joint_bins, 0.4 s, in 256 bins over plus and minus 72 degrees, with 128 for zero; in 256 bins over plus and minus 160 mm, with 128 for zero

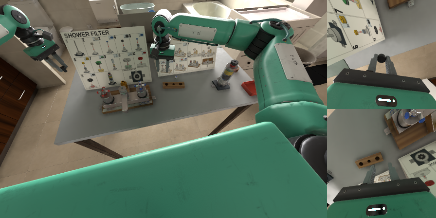R joints 94 33 -90 95 -86 92 -96, 609 -131 136, -1 0 -100, 37 93 -1, 38. L joints 99 42 -99 60 105 -92 76, 729 387 153, -6 -13 -99, -86 51 -2, 24. Torso joints 598. Base. Camera 123 -15 525, 52 -13 -85, -24 -97 0

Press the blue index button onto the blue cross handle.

121 136 125 118 122 121 85 88 135 129 128 145 130 122 120 0 128 128 128 128
